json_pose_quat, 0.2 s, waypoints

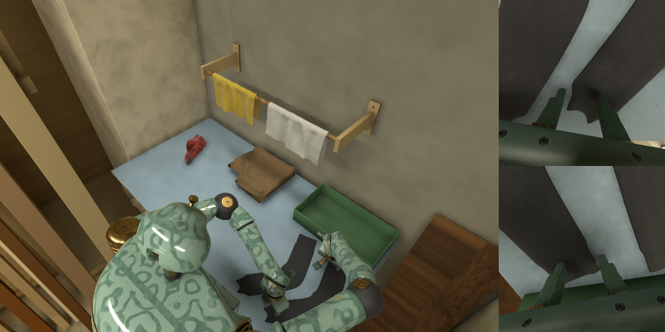R 580 -217 27, 21 -2 -98, 4 100 -1, 47. L 297 -134 25, 0 0 -100, -34 -94 0, 47. Base. Camera -57 -355 1158, 53 47 -70, 65 -76 -2
{"right": {"position": [0.580, -0.217, 0.027], "rotation": [0.104, 0.020, 0.994, -0.007], "gripper": 0.047}, "left": {"position": [0.297, -0.134, 0.025], "rotation": [0.000, -0.985, 0.173, 0.000], "gripper": 0.047}, "base": [0.000, 0.000, 0.000]}

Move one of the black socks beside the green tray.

{"right": {"position": [0.579, -0.217, 0.028], "rotation": [0.105, 0.020, 0.994, -0.006]}, "left": {"position": [0.297, -0.133, 0.025], "rotation": [-0.001, -0.985, 0.173, -0.001]}, "base": [0.000, -0.001, 0.000]}
